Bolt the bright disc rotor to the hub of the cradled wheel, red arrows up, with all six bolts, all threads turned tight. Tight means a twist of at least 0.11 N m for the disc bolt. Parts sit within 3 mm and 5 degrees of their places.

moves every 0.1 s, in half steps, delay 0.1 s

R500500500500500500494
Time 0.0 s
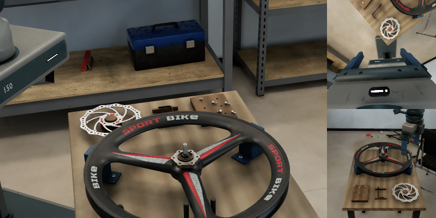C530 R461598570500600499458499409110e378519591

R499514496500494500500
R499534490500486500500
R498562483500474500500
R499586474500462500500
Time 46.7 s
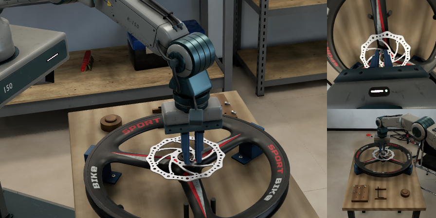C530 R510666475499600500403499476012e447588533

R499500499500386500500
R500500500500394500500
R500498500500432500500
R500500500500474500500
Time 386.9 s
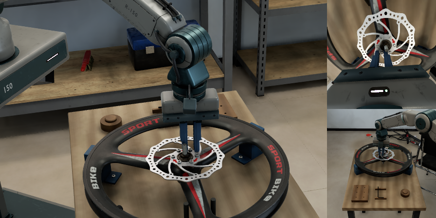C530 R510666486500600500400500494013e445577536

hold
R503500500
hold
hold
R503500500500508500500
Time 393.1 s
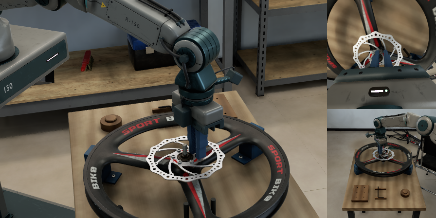C530 R513665480500600500555500417012e442587527

R500502500
R500500500500500500488
hold
hold
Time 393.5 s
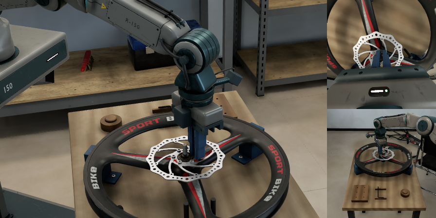C530 R513666481500600500555500417006e442587527

hold
R500500497499504499500
R500500497499522499500
R500500497500542500500
R500500500500494500500
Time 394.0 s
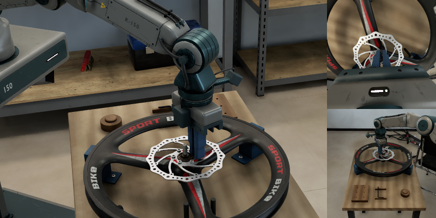C530 R513666481500600500550500414006e442586527

hold
hold
hold
hold
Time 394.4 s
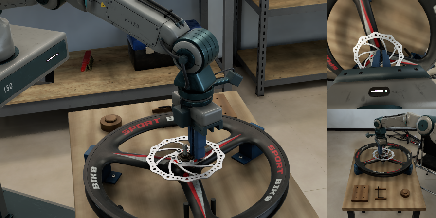C530 R513666481500600500553500415006e442586527

R500500500500526500500
R500500500500552500500
R500500500500564500500
R500500500500566500500
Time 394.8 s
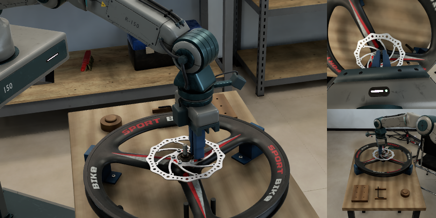C530 R513666480500600500532500405006e442586528

R500500500501568501500
R500500500501566501500
R500500500500566500500
R500500500500566500500
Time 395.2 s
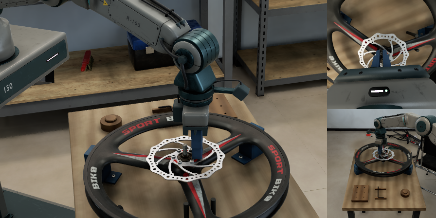C530 R513666480500600500484500401007e443586529

R500500500500566500500
R500500500500560500500
R500500500500538500500
R500500500501514501510
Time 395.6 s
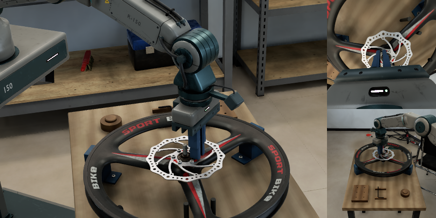C530 R513666480500600500443500418006e445585531

R500500500501502501506
R500500500500500500500
hold
R499498499
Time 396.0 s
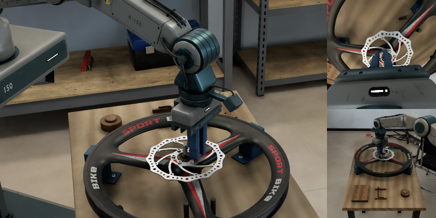C530 R513666480500600500441500419012e445586531

R499492496500498500500
R498486491500494500500
R492488483500486500500
R487496477499480501500
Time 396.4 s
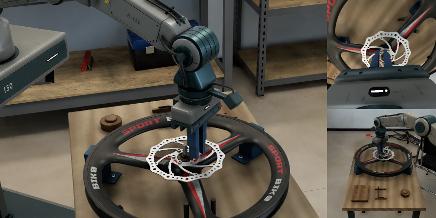C530 R513664479500600500443500418012e445585531

R487502477499478501500
R490502482500482500500
R493502490500490500500
R496500496
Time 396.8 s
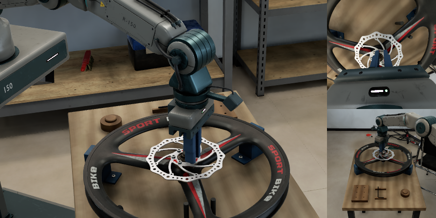C530 R510664475500600500455499411012e443587528

hold
hold
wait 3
R501504501
R501508501
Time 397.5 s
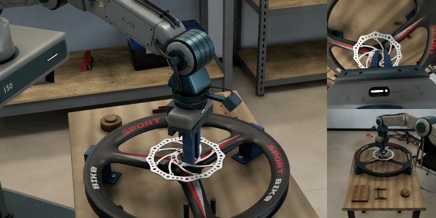C530 R510664475499600499456499410012e443587528

R499510501
R499506501
R500502500
hold
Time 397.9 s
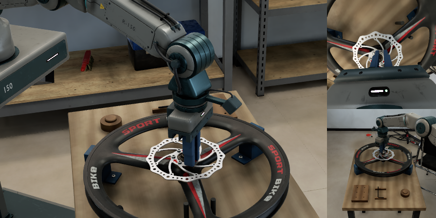C530 R510666475499600499456499410012e443587528

R500502500500500500488
hold
hold
hold
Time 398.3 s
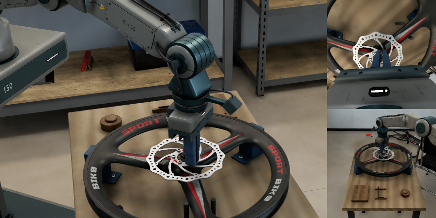C530 R510666475500600499456499410006e443588528

R499500499500504500500
R499500499500512500500
R500500500500500500500
hold
hold
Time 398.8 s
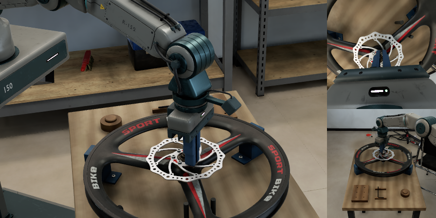C530 R510666475500600500454499411006e443588528

hold
hold
R500500500500506500500
R500500500500528500500
R500500500500552500500
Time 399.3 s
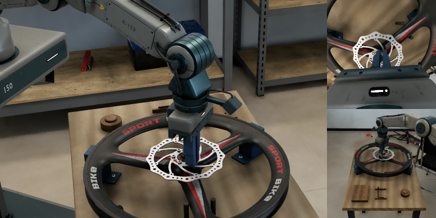C530 R510666475500600500455499411006e443588528

R500500500500564500500
R500500500500568500500
R500500500500568500500
R500500500500568500500
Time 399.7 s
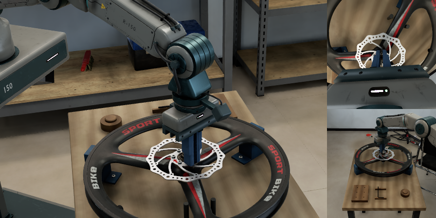C530 R510666475500600500422500437007e444588529

R500500500500566500500
R501500501500566500500
R501500501500566500500
R501500501500564500500
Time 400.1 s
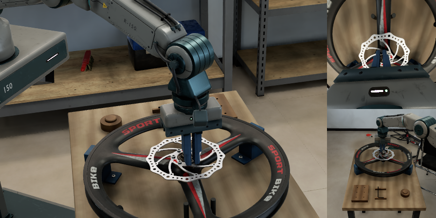C530 R510666475500600500402500481006e445588530

R501500501500542500500
R501500501500516500510
R501500501500502500506
hold
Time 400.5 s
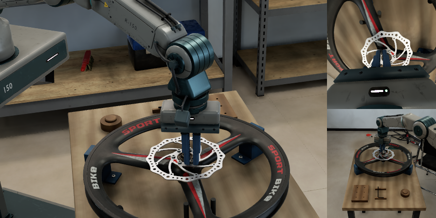C530 R510666475500600500401500511008e446588531

hold
R499498499
R496492498500498500500
R492486497500494500500
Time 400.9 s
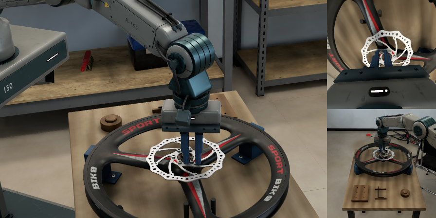C530 R510666475499600500401499511012e446588531

R482488498500486500500
R473496500500480500500
R472498501500478500500
R477500502500482500500
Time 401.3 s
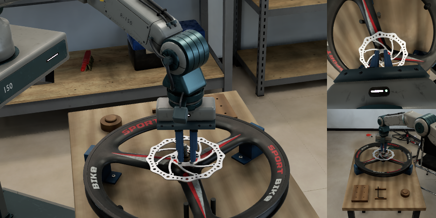C530 R507664475499600500400499502012e444583531

R487500501500490500500
R496500498
hold
hold
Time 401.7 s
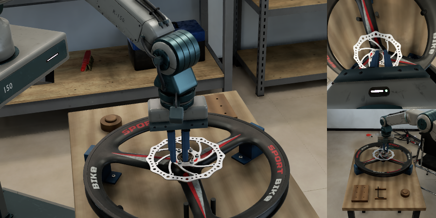C530 R504664475500600500400500494012e442579531

hold
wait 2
R500504500
R500508500
R500510500
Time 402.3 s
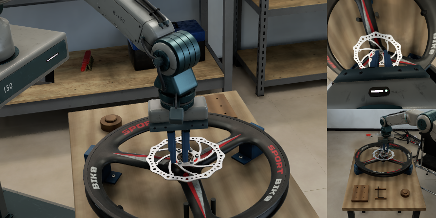C530 R504665475500600500400500494012e442580531

R500508500
hold
hold
R500500500500500500487
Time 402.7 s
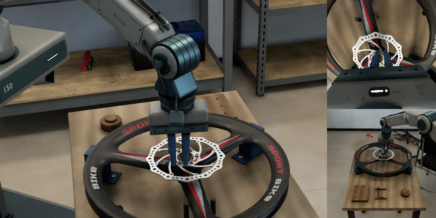C530 R504666475500600500400500494012e443580531

hold
R499500501
hold
R499500501500504500500
R499500501500524500500
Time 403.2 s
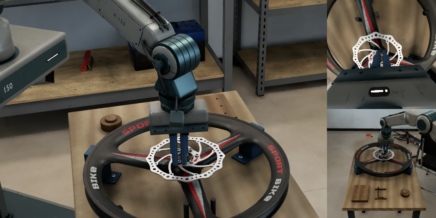C530 R504666475500600500400500494006e443580531

R499500501500542500500
R500500500500488500500
hold
hold
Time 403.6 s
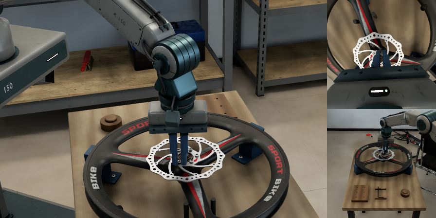C530 R504666475500600500400500496006e443580532

hold
hold
R500500500500528500500
R500500500500554500500
R500500500500566500500
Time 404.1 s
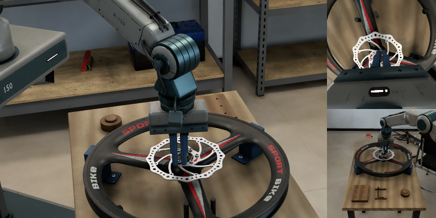C530 R504666475500600500400500501006e443580531

R500500500500568500500
R500500500500568500500
R501500501500566500500
R501500501500566500500
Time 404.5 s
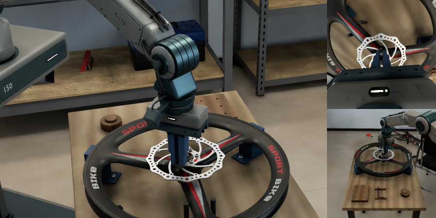C530 R503666475500600500412500548007e444580533

R503500500500566500500
R501500499500566500500
R501500499500562500500
R503500500500540500500
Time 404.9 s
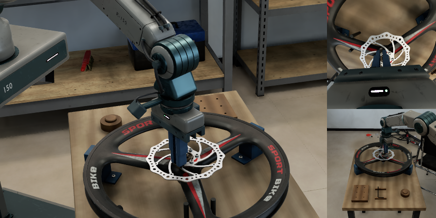C530 R503666475500600500444500583006e446581535

R503500497500516500510
R503500497500504500506
hold
hold
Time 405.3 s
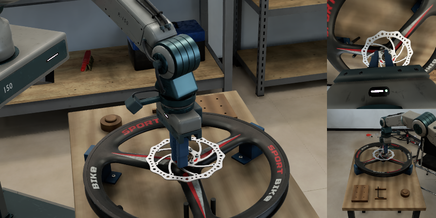C530 R504666475500600500460499592013e447582536

R499498501500498500500
R497492500500490500500
R496486498499476499500
R493488498499452499500
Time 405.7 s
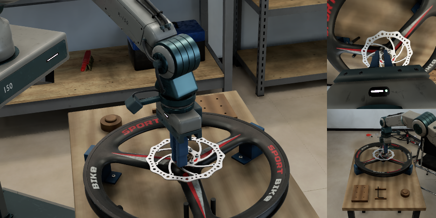C530 R504665475500600500458499591012e447581536

R493494501500430500500
R493498504500414500500
R493498504500404500500
R491498502500400500500
